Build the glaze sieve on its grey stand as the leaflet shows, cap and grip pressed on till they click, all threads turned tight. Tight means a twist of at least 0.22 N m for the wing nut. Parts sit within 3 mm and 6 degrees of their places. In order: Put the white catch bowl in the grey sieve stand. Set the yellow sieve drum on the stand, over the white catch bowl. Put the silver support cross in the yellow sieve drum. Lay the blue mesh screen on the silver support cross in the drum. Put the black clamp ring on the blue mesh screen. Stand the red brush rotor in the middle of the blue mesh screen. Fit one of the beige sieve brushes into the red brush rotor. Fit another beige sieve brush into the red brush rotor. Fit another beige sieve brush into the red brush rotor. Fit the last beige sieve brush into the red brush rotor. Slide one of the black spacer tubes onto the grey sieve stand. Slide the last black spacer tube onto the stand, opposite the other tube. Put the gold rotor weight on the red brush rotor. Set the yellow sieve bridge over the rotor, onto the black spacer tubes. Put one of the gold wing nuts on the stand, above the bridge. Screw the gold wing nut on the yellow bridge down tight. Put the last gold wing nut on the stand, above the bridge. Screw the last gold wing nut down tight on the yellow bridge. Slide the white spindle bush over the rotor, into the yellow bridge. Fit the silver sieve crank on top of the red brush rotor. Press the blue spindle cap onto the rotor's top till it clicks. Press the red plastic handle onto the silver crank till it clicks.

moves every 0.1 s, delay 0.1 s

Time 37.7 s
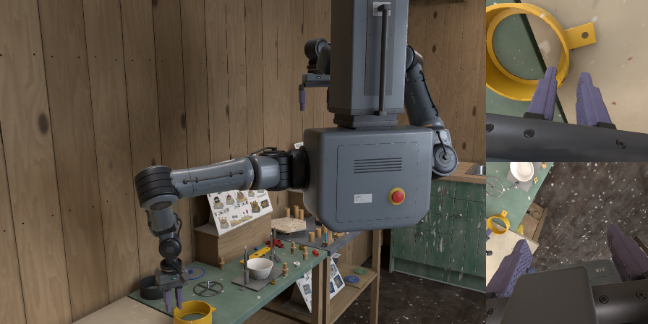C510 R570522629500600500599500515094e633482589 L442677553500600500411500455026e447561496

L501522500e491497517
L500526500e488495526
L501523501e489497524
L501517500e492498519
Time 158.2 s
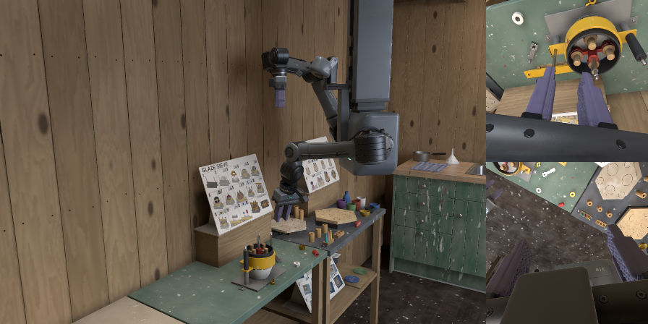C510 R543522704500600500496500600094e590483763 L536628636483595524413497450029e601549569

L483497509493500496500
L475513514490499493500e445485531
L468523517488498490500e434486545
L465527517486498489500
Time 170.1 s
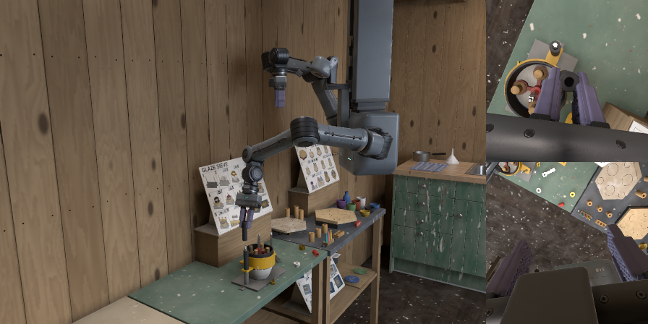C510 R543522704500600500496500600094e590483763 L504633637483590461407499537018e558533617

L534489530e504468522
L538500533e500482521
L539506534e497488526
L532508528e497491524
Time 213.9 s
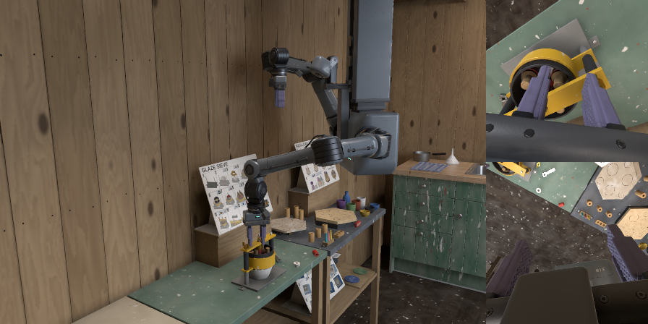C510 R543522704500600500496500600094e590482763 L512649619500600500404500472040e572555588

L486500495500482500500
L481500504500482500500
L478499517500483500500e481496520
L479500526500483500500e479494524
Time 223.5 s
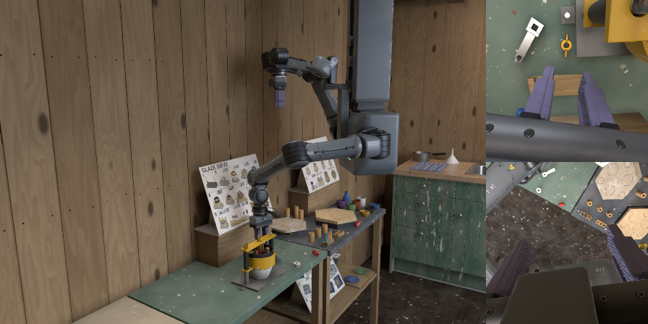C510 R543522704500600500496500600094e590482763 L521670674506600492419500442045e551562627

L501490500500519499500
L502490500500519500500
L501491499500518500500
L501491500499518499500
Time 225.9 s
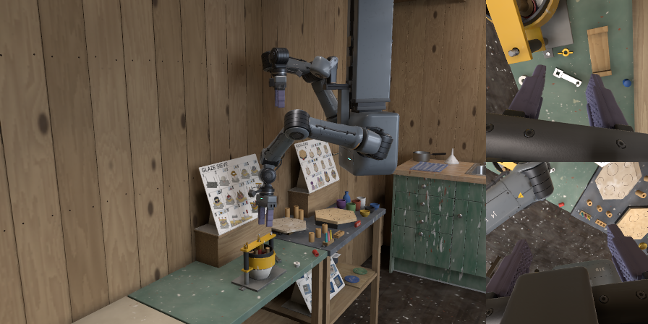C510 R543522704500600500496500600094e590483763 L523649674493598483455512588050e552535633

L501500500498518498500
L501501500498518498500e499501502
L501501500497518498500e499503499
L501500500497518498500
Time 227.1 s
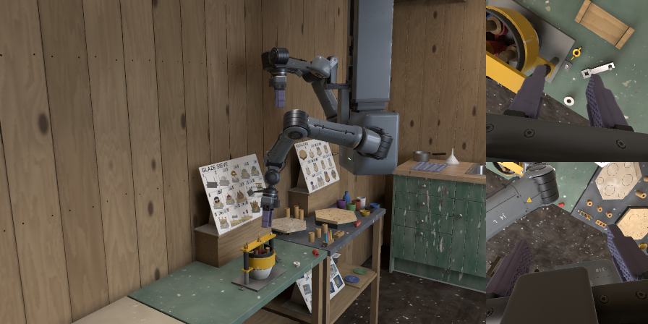C510 R543522704500600500496500600094e590482763 L525652674486597478537525589050e552536636

L501510500497518497500e497516495
L501510500497518497500e497519493
L501510500496518497500e497514499
L501510500496518497500
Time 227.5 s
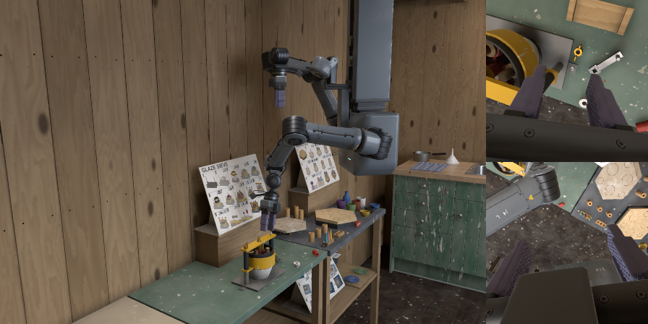C510 R543522704500600500496500600094e590483763 L525656674485596477562527574050e550543635

L501509500496518498500
L501510499496517497500e498512500
L501510501496517497500e498514499
L501510500496518497500
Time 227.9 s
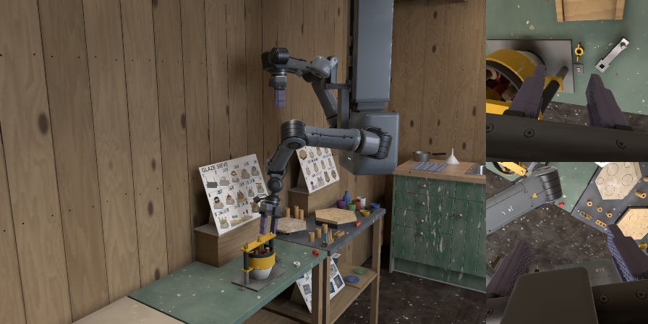C510 R543522704500600500496500600094e590482763 L526660674483595475580528553050e549547636

L501510500496518497500
L501509500496517497500e499510500
L501509500495517497500e499512499
L501510500495518496500
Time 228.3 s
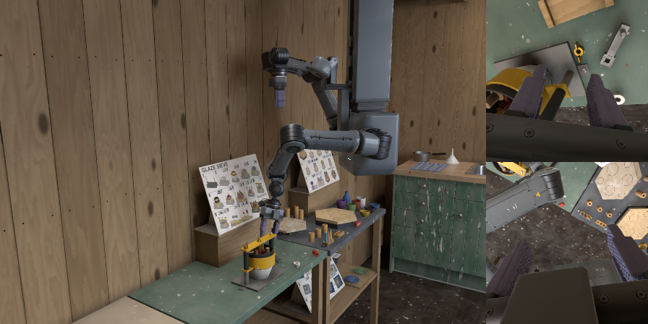C510 R543522704500600500496500600094e590483764 L526665674480595474593527527050e549551638

L501510500495518496500
L501509500496517496500e499507502
L501510500496517496500e499513499
L501510499495517497500e499510503
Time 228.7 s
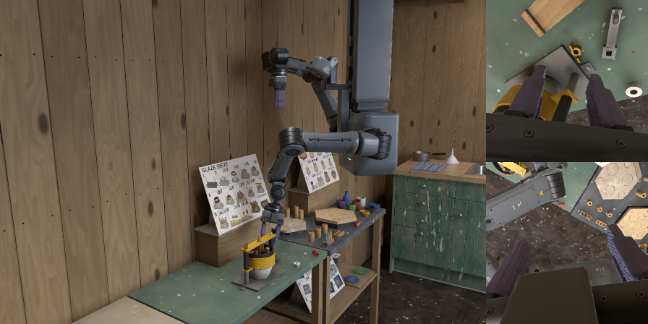C510 R543522704500600500496500600094e590482763 L526669674479594473598522499050e548554639

L502510500495517497500
L501509501495516496500e499508506
L500505500497510498500e500507500
hold
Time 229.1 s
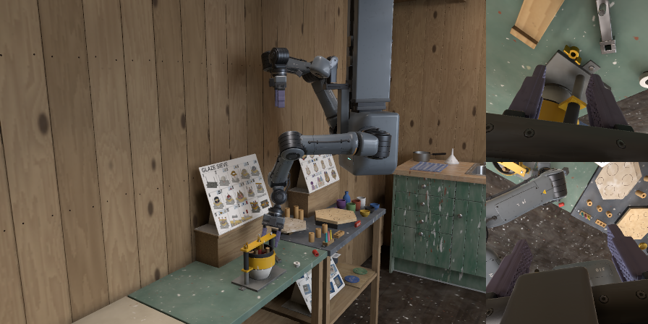C510 R543522704500600500496500600094e590483763 L527673674477593471596517476050e548557641

hold
hold
L501505500498507498500
L501509500495515496500e499508503
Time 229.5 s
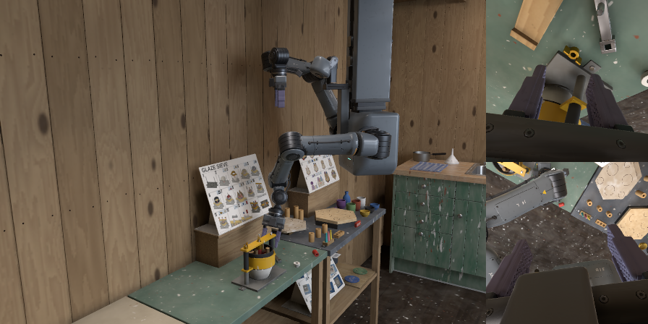C510 R543522704500600500496500600094e590483763 L527673674476593471595515471050e548558642

L501510501495518496500e500512500
L501509500495517496500e500508503
L501509500494517496500e500507509
L501509501494516496500e500509506
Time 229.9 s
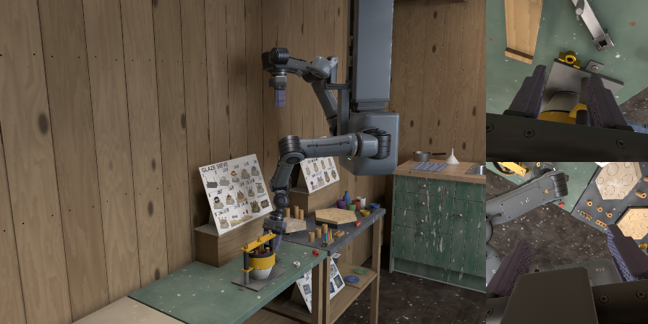C510 R543522704500600500496500600094e590483763 L527678674474592470584506446050e548562644

L501507500496513496500e501511501
L500505499497509498500e501509498
L500502499499504499500
L500501500
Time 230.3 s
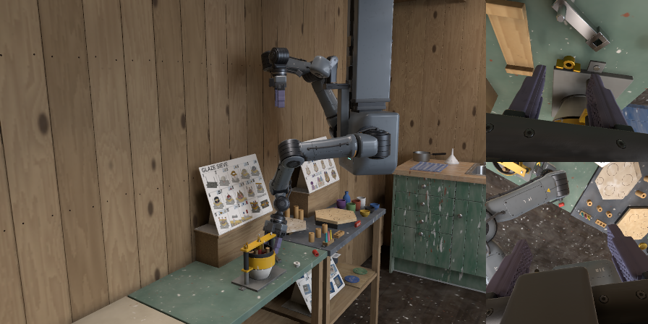C510 R543522704500600500496500600094e590482763 L528680674473591469576500435050e548565643

L500500500500500500500
hold
L500501500
L499504498500502500500
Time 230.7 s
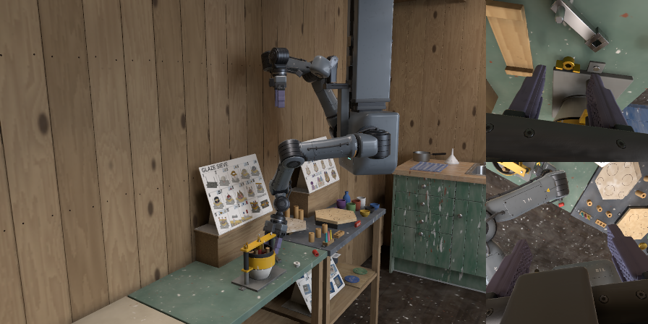C510 R543522704500600500496500600094e590482763 L528680674473591469576500435050e548565643

L499508497500505500500e501508493
L498515494500505500500e503517488
L496520493500503500500e503517491
L494518494e503515495
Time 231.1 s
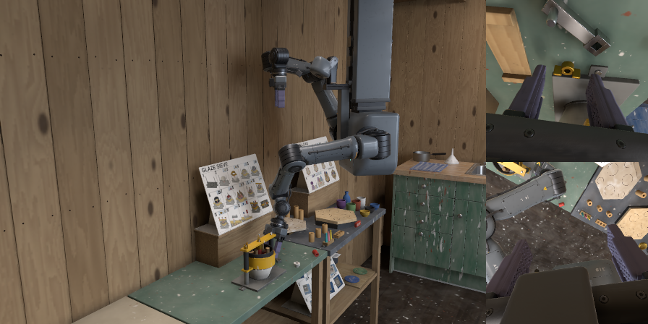C510 R543522704500600500496500600094e590483763 L526686671472591471572500430050e549571640

L495514495500501500500e503514495
L498508497e502508496
hold
hold
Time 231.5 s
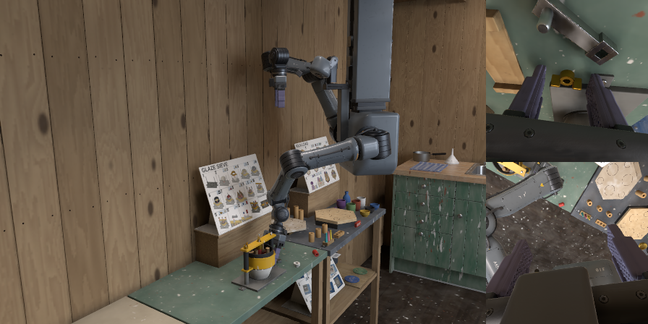C510 R543522704500600500496500600094e590482763 L525690670471591471571500430050e550574639

L500500500500500500460
L500500500500500500460
L500500500500500500460
hold
L500500500500500500463
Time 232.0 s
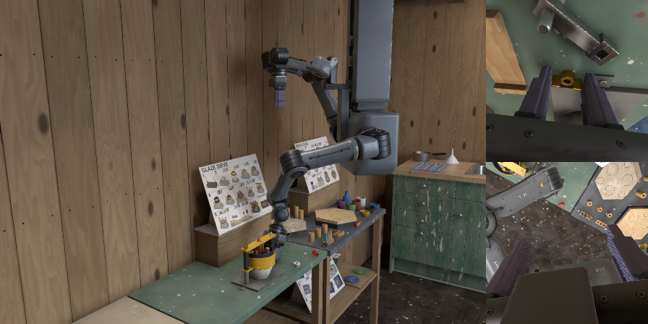C510 R543522704500600500496500600094e590483763 L525690670471591471571500430035e550574639

hold
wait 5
L502493502
L504485505
L506474508
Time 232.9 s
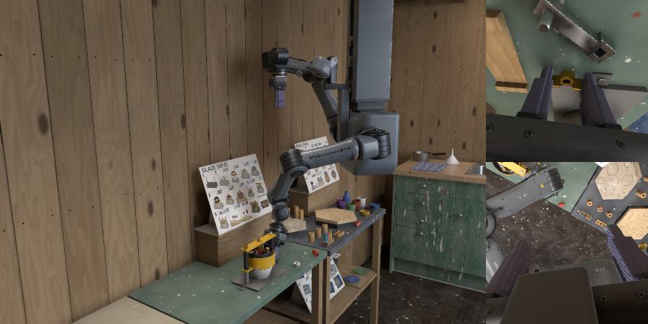C510 R543522704500600500496500600094e590483763 L526687671471591471571500429035e550572638

L509468509
L505472507500501500500
L500483505500502500500
L497502505499505500500
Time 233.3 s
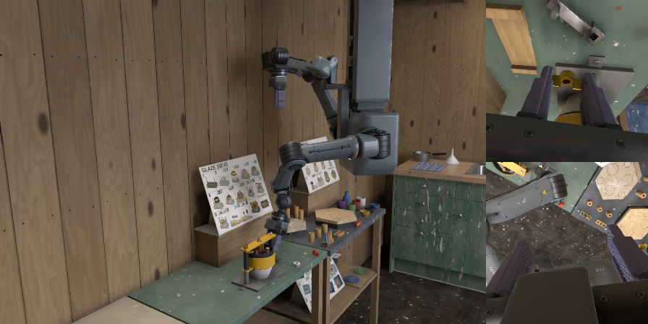C510 R543522704500600500496500600094e590483763 L528676674471591472570500428035e549565638

L495517508500508500500
L495521508500507500500
L495517506500506500500
L497510504
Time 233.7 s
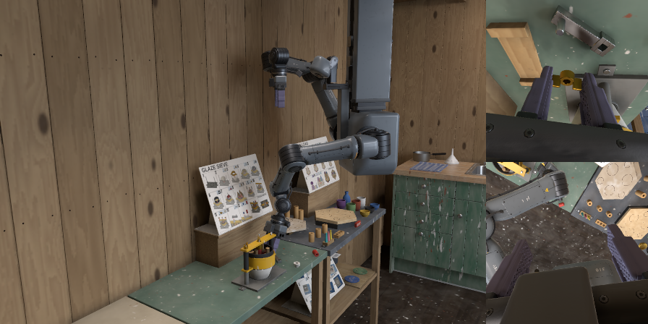C510 R543522704500600500496500600094e590483763 L526683678468591474562500421035e549570641

hold
hold
hold
L501507500
L502513501499501499500
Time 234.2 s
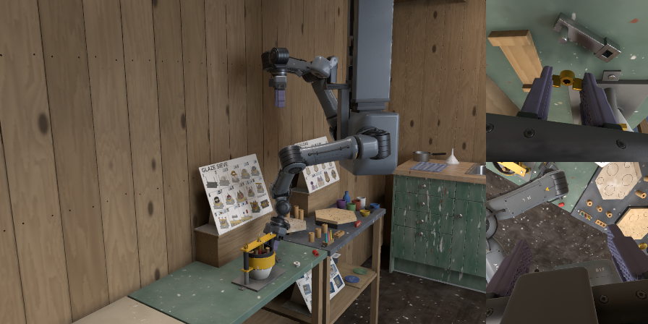C510 R543522704500600500496500600094e590483763 L526685678468591475561500421035e549571642

L502513502
L500510501500501500515
L500506499
hold
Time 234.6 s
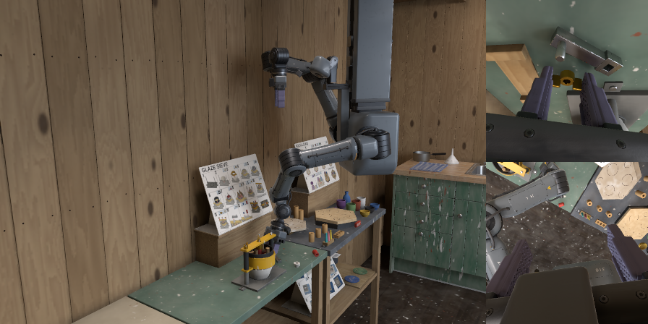C510 R543522704500600500496500600094e590483763 L527690678468591475560499420035e550574643

hold
hold
hold
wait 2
L503490503
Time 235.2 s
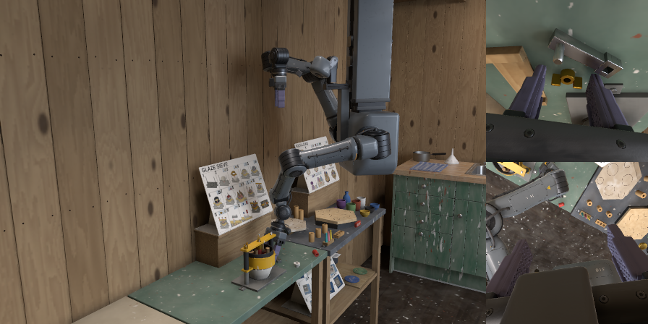C510 R543522704500600500496500600094e590483763 L526690678468591475560499420050e550574643

L506480506
L506473506500499500500
L505471504501497500484
L503479502503493500500
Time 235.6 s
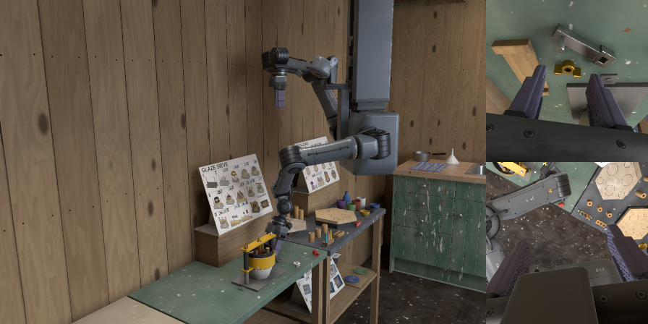C510 R543522704500600500496500600094e590483763 L529681680468591475561499421050e549568642

L500491500506488500500
L500497499507485500500
L499497499508483501500
L499497500508482501500
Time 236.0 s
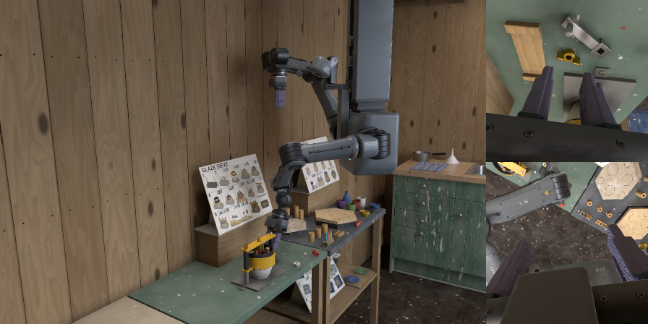C510 R543522704500600500496500600094e590483763 L529676680473593477575506434034e549567637

L499497499508483500500
L499496499508483500500
L499496498507482500500
L499496499507482499500
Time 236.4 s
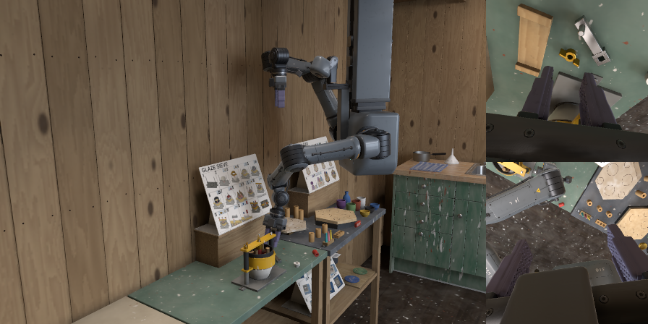C510 R543522704500600500496500600094e590483763 L529674680478596482590513458034e550568631

L498497499507482499500
L498496499506483499500
L499496500506483499500
L499496499506482499500
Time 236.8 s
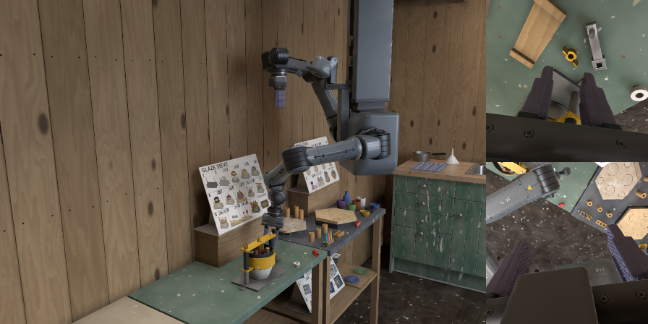C510 R543522704500600500496500600094e590483763 L528673679484598487598514485034e551569626

L499497499506481499500
L499497499505482498500
L499496499505482498500
L499496498505482498500
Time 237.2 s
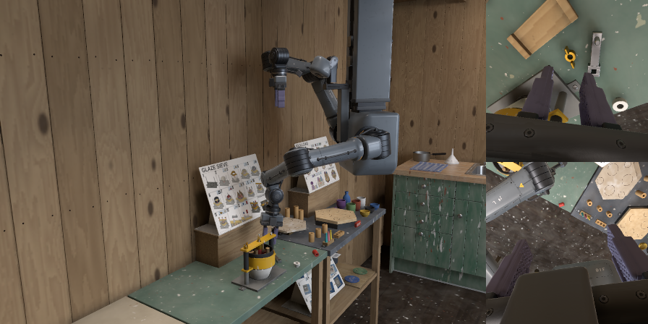C510 R543522704500600500496500600094e590483763 L528671679490599491598512515034e553570622

L499496499505482498500
L499496499504482497500
L499496499504482497500
L499497500504482497500
